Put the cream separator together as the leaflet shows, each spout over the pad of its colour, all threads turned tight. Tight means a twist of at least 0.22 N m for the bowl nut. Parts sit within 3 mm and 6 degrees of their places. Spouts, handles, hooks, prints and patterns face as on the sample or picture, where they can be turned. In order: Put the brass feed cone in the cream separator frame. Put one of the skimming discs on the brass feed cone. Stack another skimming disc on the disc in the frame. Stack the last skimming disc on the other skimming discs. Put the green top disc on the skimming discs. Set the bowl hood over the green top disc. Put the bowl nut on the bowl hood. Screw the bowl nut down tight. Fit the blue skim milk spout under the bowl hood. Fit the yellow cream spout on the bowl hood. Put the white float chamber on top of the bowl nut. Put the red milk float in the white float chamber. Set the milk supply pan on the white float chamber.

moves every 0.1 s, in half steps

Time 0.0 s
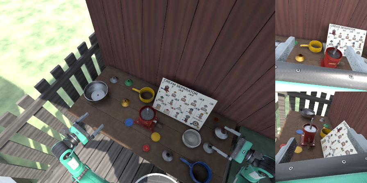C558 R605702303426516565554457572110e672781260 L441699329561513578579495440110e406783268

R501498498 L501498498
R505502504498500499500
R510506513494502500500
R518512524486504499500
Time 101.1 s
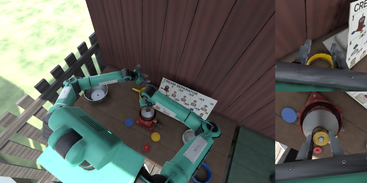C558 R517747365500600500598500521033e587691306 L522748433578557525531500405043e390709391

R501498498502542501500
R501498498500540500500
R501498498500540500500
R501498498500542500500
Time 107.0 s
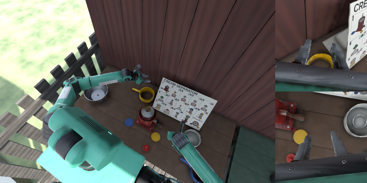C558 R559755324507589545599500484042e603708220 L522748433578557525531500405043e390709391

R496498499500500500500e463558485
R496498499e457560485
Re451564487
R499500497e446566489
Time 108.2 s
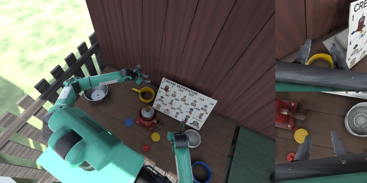C558 R559755324506589546599501485042e560749217 L522748433578557525531500405043e390709391

Re406548531
Re409540535
Re440524526
R499498497500500500500
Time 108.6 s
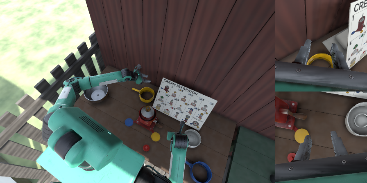C558 R559755324507588546599500485042e542757223 L522748433578557525531500405043e390709391

hold
hold
hold
R511504489e521490478
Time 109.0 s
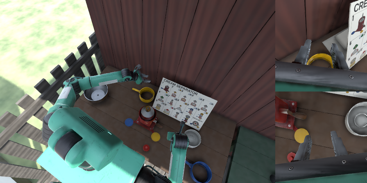C558 R559755324507589546599500485042e542757223 L522748433578557525531500405043e390709391

R524510477504500500497e537476450
R542516459509498499500e525470420
R556522445513496499500
R564528435516496498500
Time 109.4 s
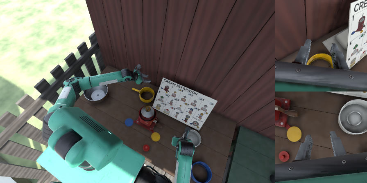C558 R568759316506586551599501486039e547751206 L522748433578557525531500405043e390709391

R570530431516496498500
R571530429516496498500e481454406
R571528429517496496497e479456418
R571528429516494498500e483456429
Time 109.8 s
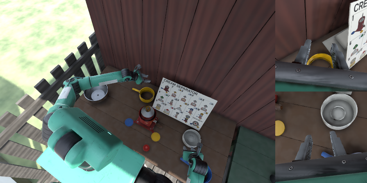C558 R583765301506579561599500490036e543741185 L522748433578557525531500405043e391709391

R571528429516494498500e489458440
R571530429518496498500
R569530429518496498500
R569528430516494498500
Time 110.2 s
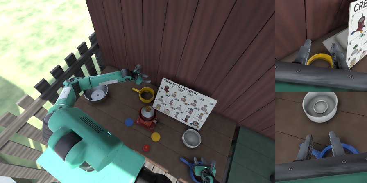C558 R599772286504570571600501494036e541732173 L522748433578557525531500405043e391709391

R566526432516494498497e496490488
R563526435515496500500e495502502
R559524439515496500500e501508509
R550520451513496499500e506510513
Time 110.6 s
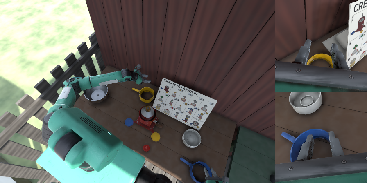C558 R614778272501562579600501498033e540731172 L522747433578557525531500405043e391709391

R537516461509498499500e507512514
R526508474506498500500
R516504483504498500500
hold
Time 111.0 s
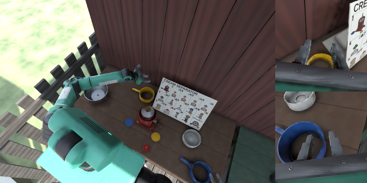C558 R621781265500557582600501500033e541733174 L523748433578557525531500405043e391709391

R499498497
hold
hold
R499510508500500500490
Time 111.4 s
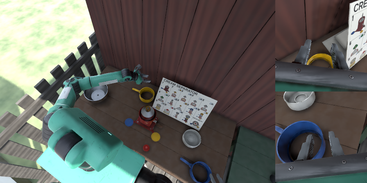C558 R621781265500557582600501500033e541733174 L522748433578557525531500405043e391709391

R498520516499500497486
R497524518
R496522516
R497520514
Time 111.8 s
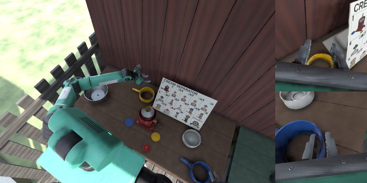C558 R621786269501558582600499500019e542735177 L522748433578557525531500405043e391709391

R497518512
R498518510
R499516508
R498508506
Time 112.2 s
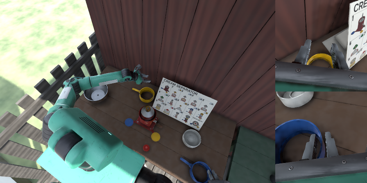C558 R621790271501558582600499500019e543737180 L522748433578557525531500405043e391709391

hold
hold
R499498497500500500481
hold
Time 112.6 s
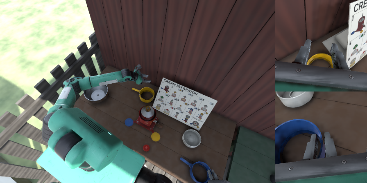C558 R621791271501558582600500500006e543737180 L522748433578557525531500405043e391709391

hold
hold
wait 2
R498484499 L499500497500502500500
R495468502 L500502496499506502500
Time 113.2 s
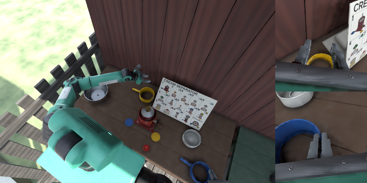C558 R621790271501558582600499500004e543737179 L522748433578557525531500405043e391709391

R483454515500494500500 L496504494499510504500
R470442531502490501500 L494506493498514506500
R455436549501488503500 L492510493499520508500
R444436560499488502500e512492496 L491516490498528510497
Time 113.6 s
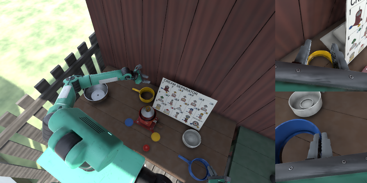C558 R615778278496558582600500506004e545733176 L522750431578561516520500402043e391706393

R441438567500488500500 L489518489497534512500
R438440568502486501500 L488520487499536513500
R438440568502486501500 L486520486501536513500
R438442568502486501500 L486518486501536513500
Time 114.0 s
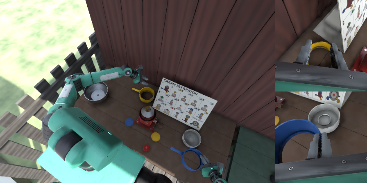C558 R601766293488558581599500515004e549732177 L520755429573568495494500400040e395704394

R438442568502486501500 L487518489501536513500
R438440568500484500500 L487520489503536514500
R438442568500484500500 L485520490504536512500
R437442567501486503500e546510546 L485520490504536512497
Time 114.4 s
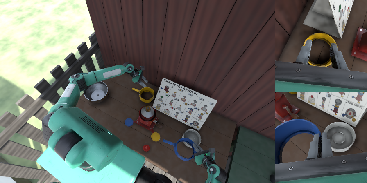C558 R588754309479558579596499526004e559732182 L517759427562575478467500406040e401704395

R437440567501486503500e545512555 L485520490506534513500
R437440567500486500500e551510561 L485520490507534514500
R437442567500486500500e550512569 L484518491508536512500
R436444569502488501500 L486518492508536512500
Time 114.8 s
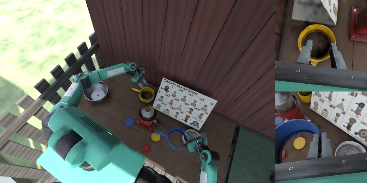C558 R574742324471558576593500536004e569734195 L514764425547582467443500418037e409703396

R438444570502488501500 L486520492508534512500
R435446571501486503500 L486520492509534510500
R433450572501486503500 L483518493510536508500
R431454571500486500500e519522615 L483518493510536508497
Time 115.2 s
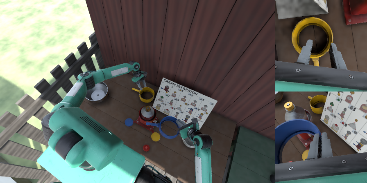C558 R561731339463557573589500545004e577737215 L511769424531587462423500436037e416701396

R430460573500484500500 L485518494512534509500
R429464575501482503500 L485518494512534507500
R427472576501482503500 L484518496512536507500
R427482576500482500500e486510617 L487518495512536507500
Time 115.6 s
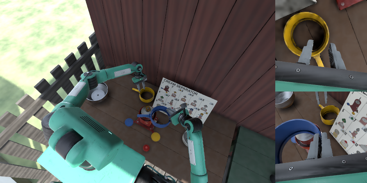C558 R546724356454557568583500556004e579741241 L508773423516592464409500459034e421700396

R427490576500484500500e473510610 L487518495513534505500
R427498574501488503500 L486518497514534503500
R435506567501490503500 L486516497512534503500
R448512555500488500500 L489514496512530503500
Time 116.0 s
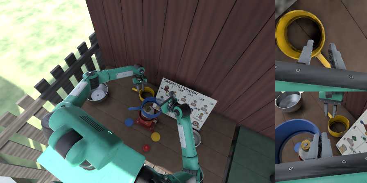C558 R532724371448557564578500563004e573742262 L506777423506595469402500481034e423699396

R467514534500488500500 L493510497510522502500
R483516515499492502500 L494506498506516500500
R493510501501496503500 L497502497504510500500
L497502497
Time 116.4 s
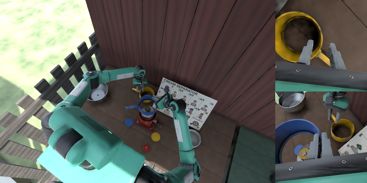C558 R526728378444557560573500568004e571742267 L504780422501597474400500497034e423699396

L497500497500504500500
L498500499500504500500
hold
L499498497
